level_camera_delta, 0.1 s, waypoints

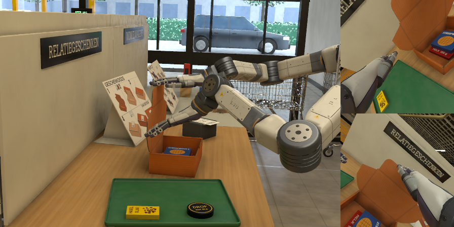R 25 301 1557, -47 88 -2, -88 -47 -4, 29, tips 56 104 74, 27 144 97, 4 153 102, -18 145 98, -40 123 85. L 41 386 1299, -5 100 2, 93 6 -37, 28, tips 55 -104 74, 26 -141 101, 4 -153 102, -18 -145 97, -39 -120 89. Base. Camera 538, 1 22 98, 100 -3 0

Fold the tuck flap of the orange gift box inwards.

R528514496500500500501t500501500i500500499m500500500r500500500l500500500 L501499500500500500499t500500500i500497496m500501501r500500500l500498497 B500500500
